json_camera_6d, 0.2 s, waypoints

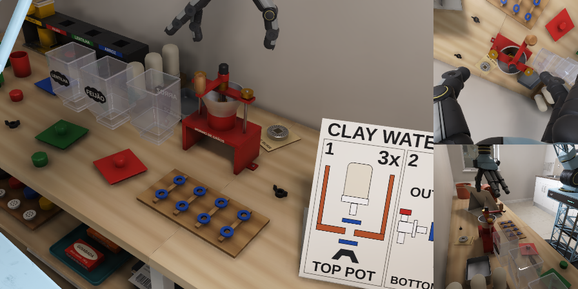R 33 -227 979, -2 81 59, -98 -13 15, 129, tips 0 -78 176, 30 125 157, 0 75 178, -30 121 160. Camera 728, 2 -80 -59
{"arm": {"position": [0.033, -0.227, 0.979], "rotation": [-0.197, 0.575, -0.794, -0.980, -0.132, 0.148], "gripper": 0.129, "thumb": [0.000, -0.078, 0.176], "index": [0.030, 0.125, 0.157], "middle": [0.000, 0.075, 0.178], "ring": [-0.030, 0.121, 0.160]}}

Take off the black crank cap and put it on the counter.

{"arm": {"position": [0.018, -0.225, 1.013], "rotation": [0.044, 0.591, -0.806, -0.999, 0.005, -0.052], "gripper": 0.115, "thumb": [0.000, -0.072, 0.176], "index": [0.030, 0.125, 0.157], "middle": [0.000, 0.064, 0.178], "ring": [-0.030, 0.125, 0.157]}}
